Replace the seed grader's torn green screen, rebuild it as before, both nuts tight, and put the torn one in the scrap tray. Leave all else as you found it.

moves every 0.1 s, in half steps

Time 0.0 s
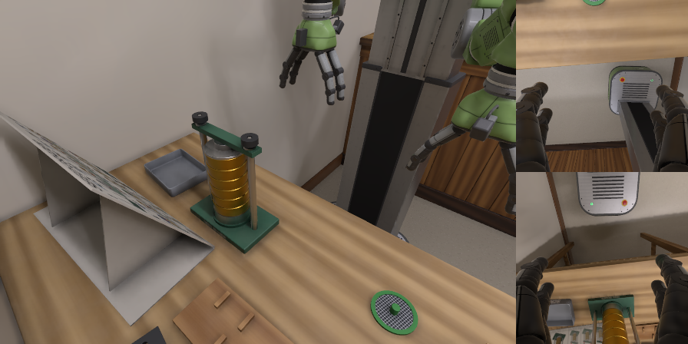C537 R529560411500600500566500425126t518426647i518574647m482574647r482426647e550520482 L582573339500600500434500575126t518574647i518426647m482426647r482574647e615533406

R501500502 L501498502t500499500i500501500m500501500r500499500
R487498500500510500500t500506500i500494500m500494500r500506500 L494496502500512500500t500494500i500506500m500506500r500494500
R465494494500524500500t500512500i500489500m500489500r500511500e494506479 L485490504500530500500t500488500i500512500m500512500r500488500
R433490486500546500500t500511500i500489500m500489500r500511500e486508460 L471482505500558500500t500489500i500511500m500511500r500489500e494490489
R404488479500568500500t500509499i500490499m500490499r500510499 L458476505500584500500t500491500i500511500m500511500r500489500e492486483
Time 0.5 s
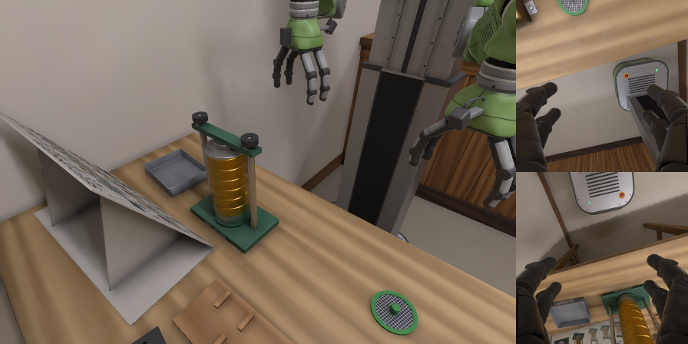C537 R519559409501600500547500411108t518438647i518562647m482562647r482438647e549521477 L578571340500600500459500591107t518561647i518439647m482439647r482561647e615532404

R382484476501582502500t500506500i500489500m500489500r500511500 L447472506500600500500t500494500i500511500m500511500r500489500e487482480
R373484475501588502500t500505500i500489500m500489500r500511500 L442472507500608500500t500495500i500511500m500511500r500489500
R371482475500590503500t500505500i500488500m500488500r500512500 L443472509500612500500t500495500i500511500m500511500r500489500
R368480474498592504500t500507500i500489500m500489500r500511500 L442472507501614502500t500493500i500511500m500511500r500489500
R368480474498592504500t500508500i500489500m500489500r500511500 L442472510501612502500t500492500i500511500m500511500r500489500
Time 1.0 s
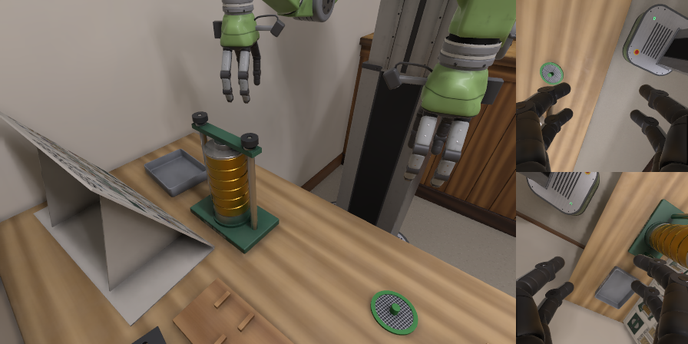C537 R486555402501600501469501405080t518448647i518545647m482545647r482455647e534519459 L563564342500600500554500584080t518551647i518455647m482455647r482545647e610529398

R369480476500592503500t500508500i500488500m500488500r500512500 L442474510500612500500t500492500i500512500m500512500r500488500
R375480477500590503500t500509500i500488500m500488500r500512500 L442474510500612500500t500491500i500512500m500512500r500488500
R380480477498586504500t500509500i500488500m500488500r500512500 L441474509500612500500t500491500i500512500m500512500r500488500
R404484481498570504500t500509500i500495500m500495500r500505500 L440476511500612500500t500492500i500505500m500505500r500495500
R432488488498550504500t500511500i500495500m500495500r500505500 L440476511500614500500t500489500i500505500m500505500r500495500
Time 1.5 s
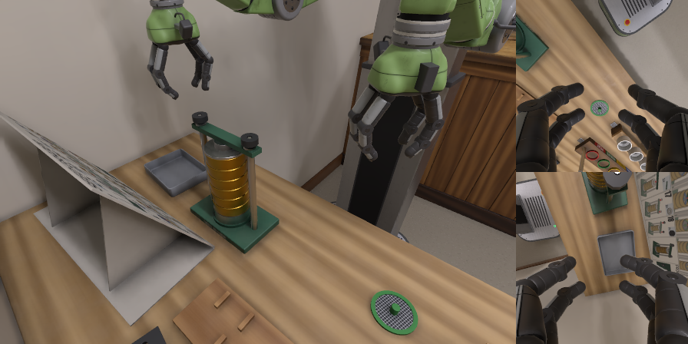C537 R456551396502600501414502449051t518463647i518530647m482530647r482470647e512515444 L547558344501600500600499499052t518538647i518470647m482470647r482530647e602524392

R462492494498528504500t500512500 L442478510501614502500t500488500
Rt500509498i500483496m500483496r500517496 L442478510501612502500t500490498i500517496m500517496r500483496
Rt500501500i500499500m500499500r500501500 L442478510501612502500t500498500i500501500m500501500r500499500
R506498501498500501500t500506499i500494499m500494499r500506499 L441480509500614500500t500494499i500506499m500506499r500494499
R503498500t500501500i500507501m500507501r500493501 L439482510498614501500t500500501i500493501m500493501r500507501
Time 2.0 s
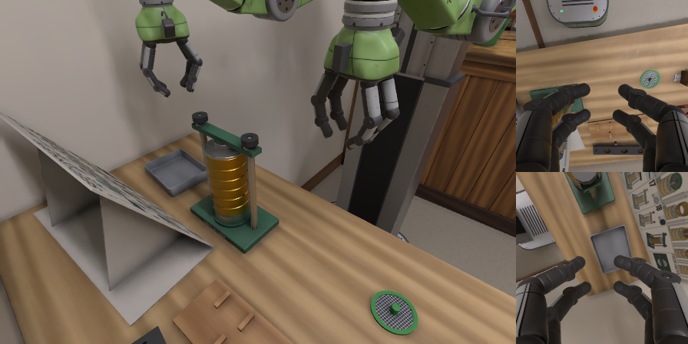C537 R453550395500600500410500456031t518474646i518522646m482522646r482478646e508515442 L531553346501600500551500414031t518525646i518478646m482478646r482522646e591518387

Rt500500501 L439484510500612503500
Rt500498501i500505501m500505501r500495501 L439484510501612502500
L439484510500614500500t500501500
L437484511498614501500
L439486510500612503500
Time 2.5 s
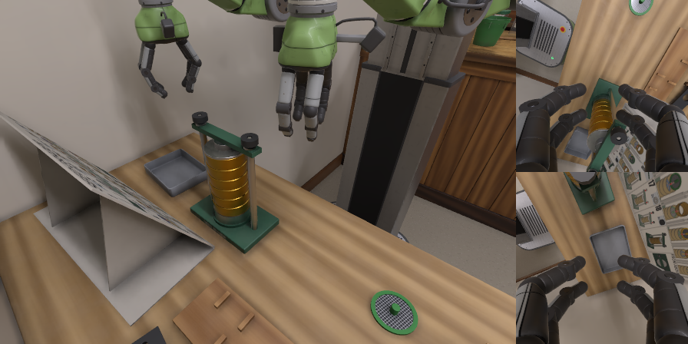C537 R453550395500600500410500456038t518473647i518527647m482527647r482473647e508516442 L514549348501600500454500411038t518527647i518473646m482473646r482527646e579514383

L439488510500612503500
L439490510500614503500
L439492510500612503500
L443494509501604502500
L455496507498586501500
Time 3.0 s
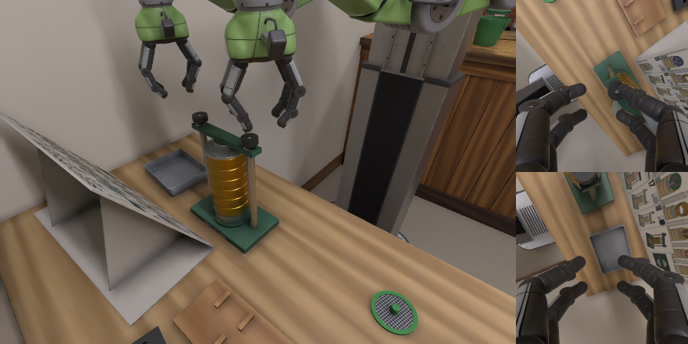C537 R453550395500600500410500456038t518473647i518527647m482527647r482473647e508516442 L498547350501600501401501488039t518527647i518473646m482473646r482527646e565512380

L469496506500562503500
L485498504500534503500
L497498502500514503500
hold
hold
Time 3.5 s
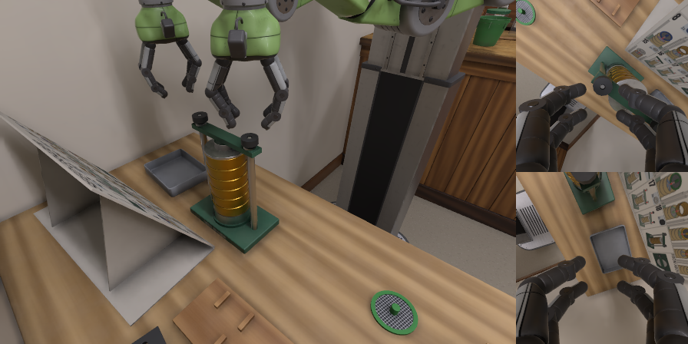C537 R453550395500600500410500456038t518473647i518527647m482527647r482473647e508516442 L495547351500600500401500510039t518527647i518473646m482473646r482527646e561513380

hold
L503498500
hold
R504496502
hold
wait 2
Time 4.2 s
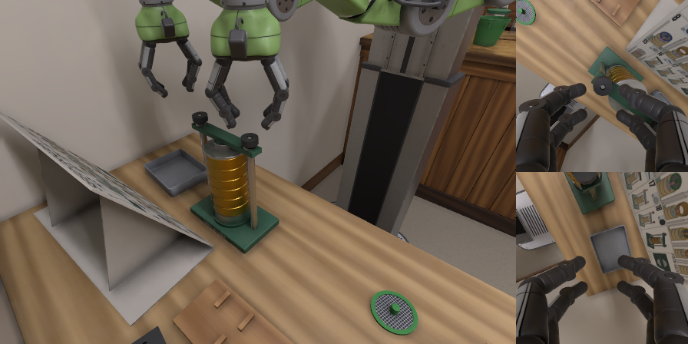C537 R453550395500600500410500456038t518473647i518527647m482527647r482473647e508515442 L495547350500600500401500510039t518527647i518473646m482473646r482527646e561513380

L504500502500502500500
L505506506500516500500
L507516509500530500500e505506503
L507522509500534500500e505510503
R504498502 L508524507500530500500e505514503
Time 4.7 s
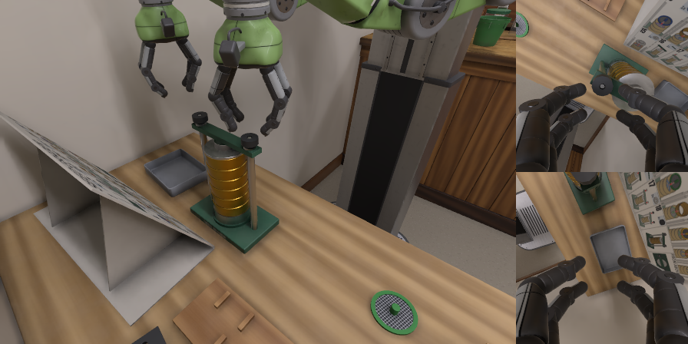C537 R453550395500600500410500456038t518473647i518527647m482527647r482473647e508515442 L495551352500600500404500529039t518527647i518473646m482473646r482527646e562514381

L508526504500520500500
L504524502t500497499i500502500m500502500r500498500
L503516500t500491499i500508500m500508500r500492500
Lt500488500i500511500m500511500r500489500
L503500500t500493500i500508500m500508500r500492500
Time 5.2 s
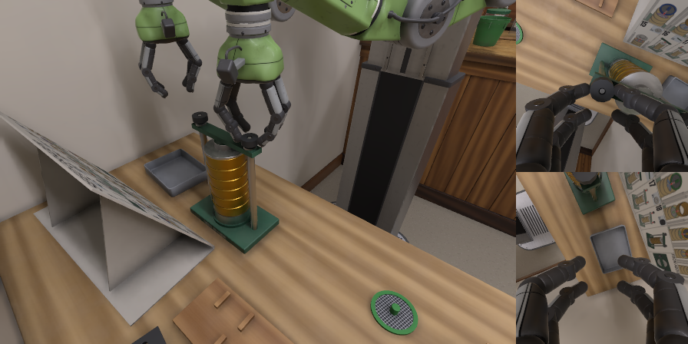C537 R453550395500600500410500456038t518473647i518527647m482527647r482473647e508515442 L496555352500600500406500535026t518520647i518479647m482481646r482519646e563518381

Lt500498499i500504499m500503499r500497499
Lt500494496i500512495m500508496r500492496
Lt500488494i500518492m500514493r500486493
Lt500488495m500512495r500488495
Lt500485495i500518493m500509497r500491497
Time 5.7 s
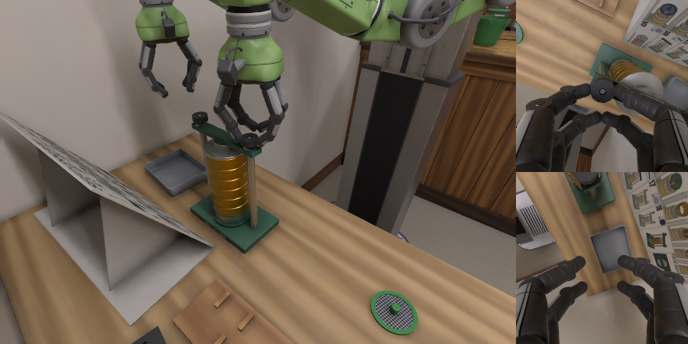C537 R453550395500600500410500456038t518473647i518527647m482527647r482473647e508515442 L496556352500600500406500535024t518520646i518480646m482494641r482506641e563518381

L504498502
L504496502
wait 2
L497498502500450500500
L490498503500400500500
L487496500499376498500
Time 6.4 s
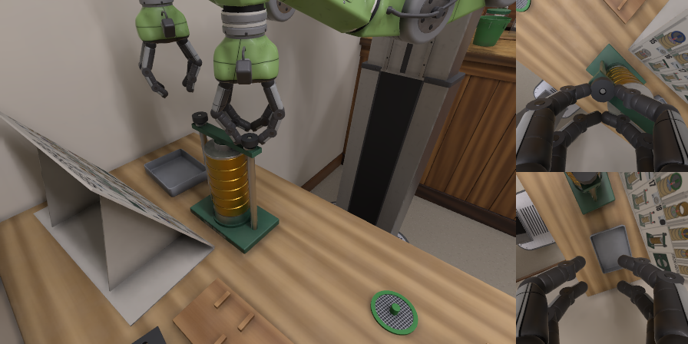C537 R453550396500600500410500456038t518473647i518527647m482527647r482473647e508515442 L494555352500600500400500492024t518520646i518480646m482494642r482506642e563516381

L486498496499376498500
L488498491498374501500
L491496489498374501500
L494498487498374501500
L498498484500374500500e491480489
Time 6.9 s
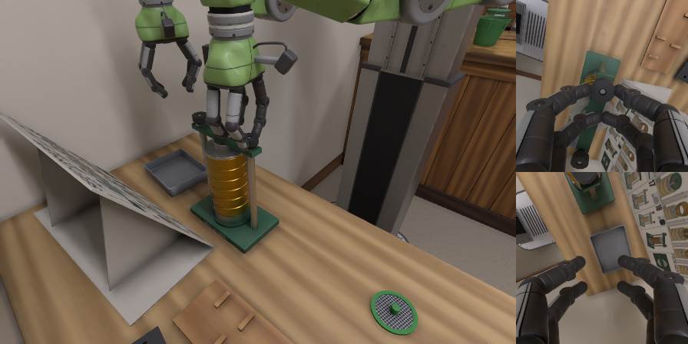C537 R453550395500600500410500456038t518473647i518527647m482527647r482473647e508515442 L490555350500600500464500407024t518520646i518481646m482494642r482506642e560509380

L502496483500374500500
L506498482500374500500
L509498483498374501500
L515496483498376501500
L517496486500376500500
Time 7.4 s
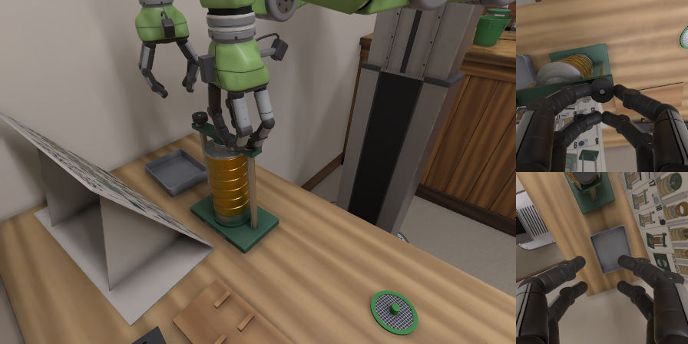C537 R453550395500600500410500456038t518473647i518527647m482527647r482473647e508515442 L491555345500600500567500426024t518520646i518480646m482494642r482506642e561503378

L520498490500376500500
L523498494500374500500
L524498499500376500500e516490500
L522498503500376500500e514500502
L522498505500376500500e512502503
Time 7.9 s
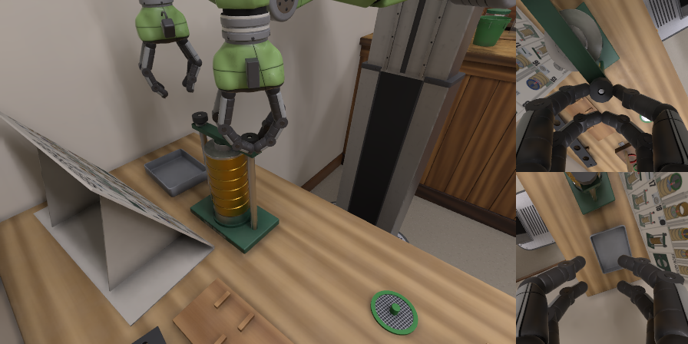C537 R453550395500600500410500456038t518473647i518527647m482527647r482473647e508515442 L496555344500600500596500528024t518519646i518479646m482494642r482506642e564500378

L520498510500376500500t500488495i499521492e512502506
L518498514500376500500i499520493
L515498516500376500500e509502508
L512498519500376500500e506504508
L508498519500376500500e503506508
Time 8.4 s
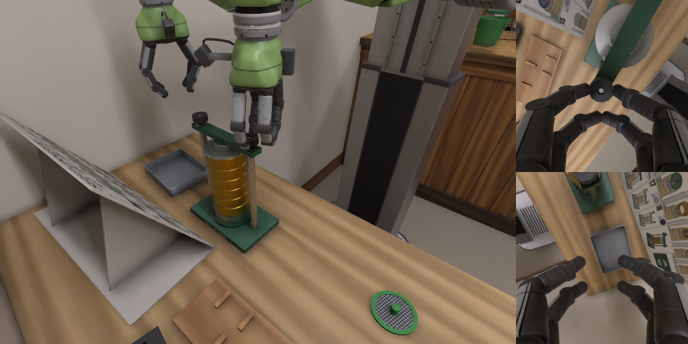C537 R453550396500600500410500456038t518473647i518527647m482527647r482473647e508515442 L499555347500600500517500599024t518519646i518479646m482494642r482506642e568501381

L505498519500380500500t500491497i499516495m500503499r500497499e501498507
L504498515500408500500t500497499i500505499m500501500r500499500e498504504
L502498509500442500500t500501500i500499500m500499500r500501500e496504501
L504498505500472500500i500499500m500499500r500501500
Lt500501500i500498500m500498500r500502500
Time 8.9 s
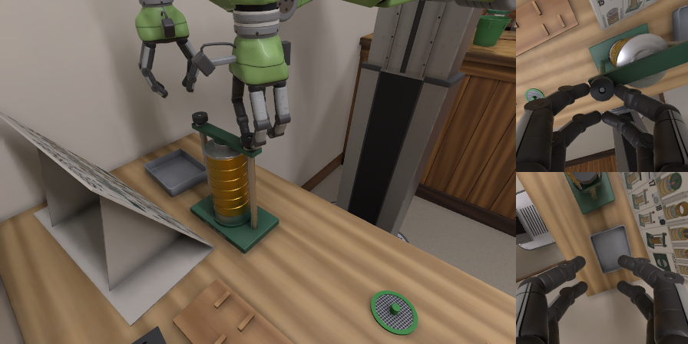C537 R453550396500600500410500456038t518473647i518527647m482527647r482473647e508515442 L499555350500600500459500591028t518521646i518477647m482492642r482508642e569501382

Lt500501500i500498500m500498500r500502500
Lt500504500i500496500m500492501r500508501
Lt500505500i500497500m500488503r500512503
Lt500503500i500499500m500487503r500513503
Lm500490503r500510503
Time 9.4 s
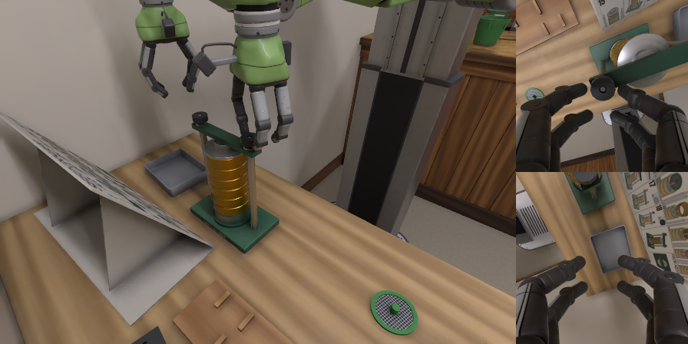C537 R453550395500600500410500456038t518473647i518527647m482527647r482473647e508515442 L499555350500600500459500591036t518526646i518474647m482479645r482520645e569501382

L503498498500530500500t500499500
L504498489500578500500m500497501r500503501
L504498482500612500500
L501498482500622500500
L498500484500624500500e484520487
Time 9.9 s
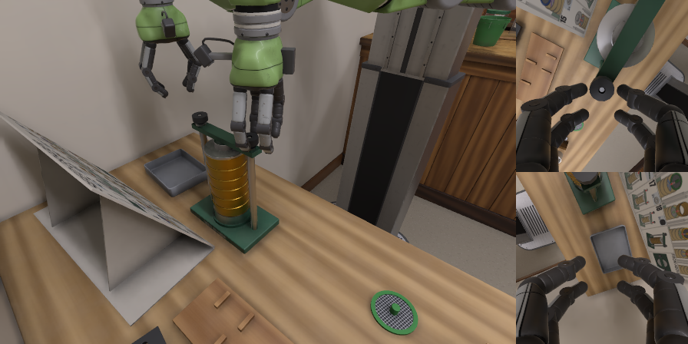C537 R453550395500600500410500456038t518473647i518527647m482527647r482473647e508515442 L499555346500600500537500593035t518525646i518474647m482475646r482525646e568504381

L492500486500624500500m500499500r500501500
L489498489500624500500
L487496490500626500500
L486498496500624500500
L484498500500624500500
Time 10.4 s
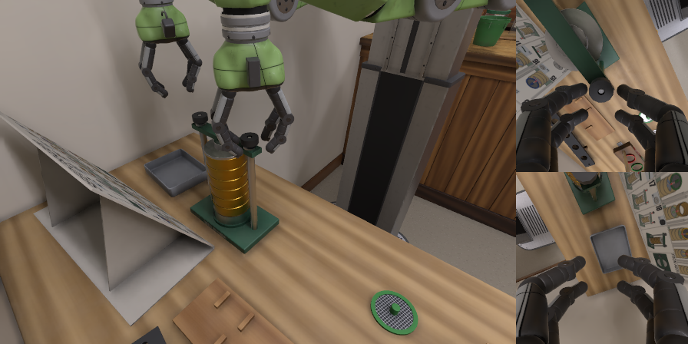C537 R453550395500600500410500456038t518473647i518527647m482527647r482473647e508515442 L495555344500600500600500508035t518525646i518474647m482475646r482525646e563507378

L484498502500624500500
L485500507500624500500
L487500513500624500500
L490498516500624500500
L492498516500624500500
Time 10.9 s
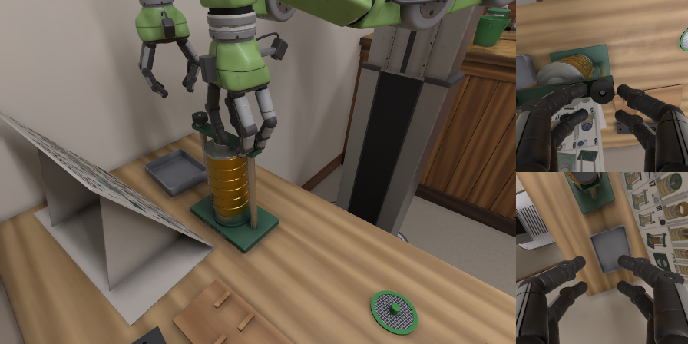C537 R453550395500600500410500456038t518473647i518527647m482527647r482473647e508515442 L491555346500600500551500414035t518525646i518474647m482475646r482525646e559510378

L496498518500624500500
L502498519500624500500
L505498519500624500500
L509498518500624500500
L512500519502624499500
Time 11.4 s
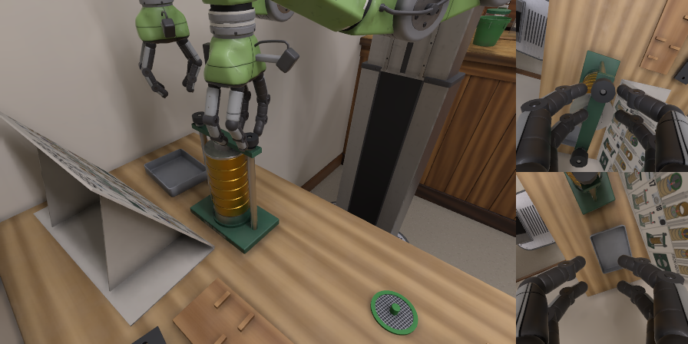C537 R453550395500600500410500456038t518473647i518527647m482527647r482473647e508515442 L491555350500600500445500416035t518525646i518474647m482475646r482525646e559515380

L517500515502624499500e509502505
L519498511500622500500
L521498507500622500500
L521500504500624500500
L518498501500604500500t500494500i500506500m500505500r500495500
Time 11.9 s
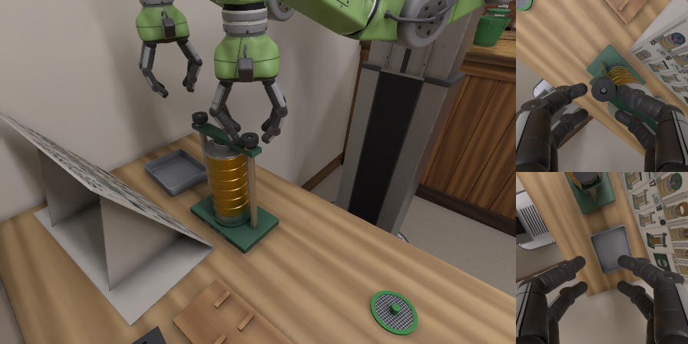C537 R453550395500600500410500456038t518473647i518527647m482527647r482473647e508515442 L495555352500600500401500511035t518525646i518475647m482475646r482525646e562518381

L514498499500572500500t500489500i500512500m500511500r500489500
L509498498500538500500t500499500i500503500m500502500r500498500
Lt500496498i500506497m500505498r500495498
Lt500491496i500513494m500511495r500490495
L504498502500500500500t500487495i500517493m500515494r500485494
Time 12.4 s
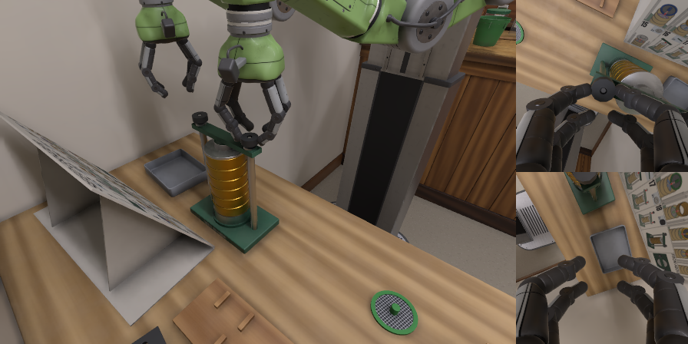C537 R453550395500600500410500456038t518473647i518527647m482527647r482473647e508515442 L496555352500600500406500534025t518521646i518481646m482487643r482513643e563519381

Li500515494
Lt500485495i500518493m500508497r500491497
L498498501500468500500m500505499r500495499
L490498503500422500500i500519493
L486496501500388500500
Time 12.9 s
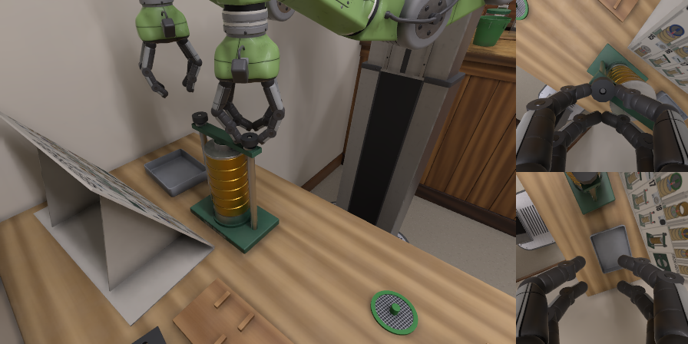C537 R453550396500600500410500456038t518473647i518527647m482527647r482473647e508515442 L494555353500600500400500500024t518520646i518481646m482494642r482506642e562518381

L485498497500378500500
L487498493500376500500
L489498489498376501500
L492498486498374501500
L495496484498376501500
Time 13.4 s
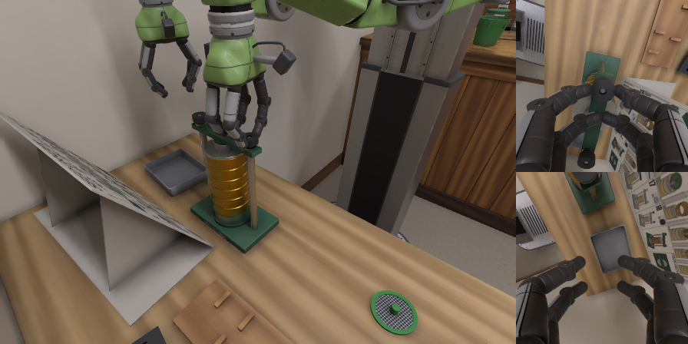C537 R453550396500600500410500456038t518473647i518527647m482527647r482473647e508515442 L490555350500600500456500410024t518520646i518481646m482494642r482506642e560511380

L499498483500376500500
L504498482500376500500
L509498483500376500500
L512498483498376501500
L517498486498376501500
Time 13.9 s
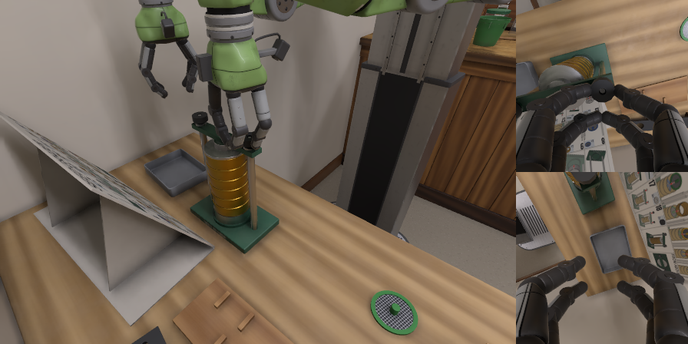C537 R453550395500600500410500456038t518473647i518527647m482527647r482473647e508515442 L490555345500600500561500421024t518520646i518481646m482494642r482506642e560504378

L520498490500376500500
L522498493500376500500
L523498497500376500500
L524498501500378500500
L524498504500378500500e512496503
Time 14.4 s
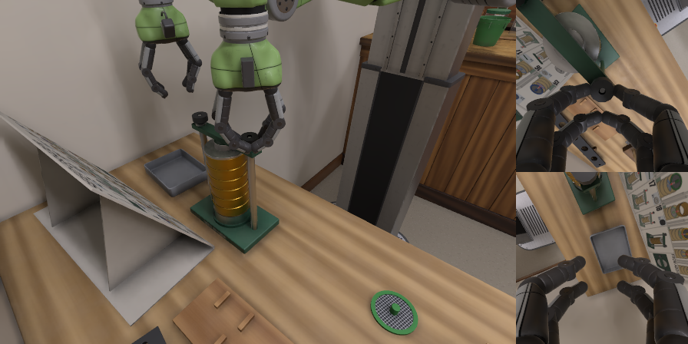C537 R453550395500600500410500456038t518473647i518527647m482527647r482473647e508515442 L495555343500600500598500520024t518519646i518480646m482494642r482506642e564499378

L523498510500376500500e512506506
L520498512500376500500e512504506
L515498516500376500500e509500508
L512498519500376500500
L509498521500376500500e503502508
